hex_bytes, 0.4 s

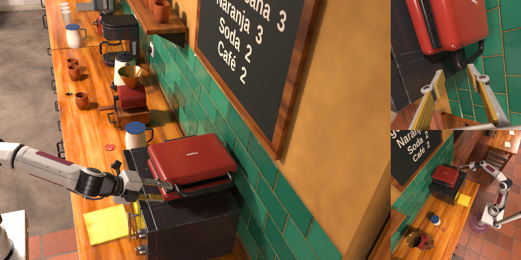R -44 1005 979, 77 50 40, 47 -86 17, 49. Camera 1395, 4 60 80, 100 -7 0

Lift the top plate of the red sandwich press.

80C8088327FA7FD7EBA9C
